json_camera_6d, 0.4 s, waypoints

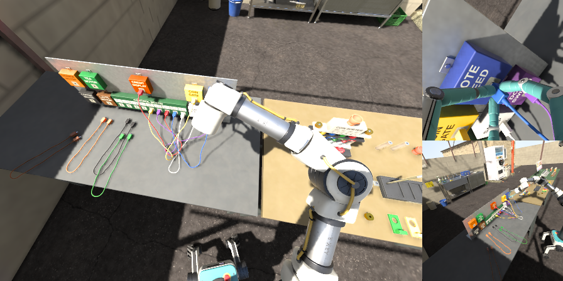R 21 -170 699, 10 -37 92, -8 92 38, 9, tips 0 -2 197, 12 10 199, -12 9 199. Base. Camera 751, 0 -46 -89
{"arm": {"position": [0.021, -0.170, 0.699], "rotation": [0.992, 0.109, -0.066, -0.077, 0.922, 0.379], "gripper": 0.009, "thumb": [0.000, -0.002, 0.197], "index": [0.012, 0.010, 0.199], "middle": [-0.012, 0.009, 0.199]}, "base": [0.000, 0.000, 0.000]}

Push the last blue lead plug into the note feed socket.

{"arm": {"position": [0.023, -0.173, 0.702], "rotation": [0.991, 0.113, -0.067, -0.079, 0.920, 0.384], "gripper": 0.000, "thumb": [0.000, -0.002, 0.196], "index": [0.006, 0.008, 0.197], "middle": [-0.005, 0.008, 0.197]}, "base": [0.000, 0.000, 0.000]}
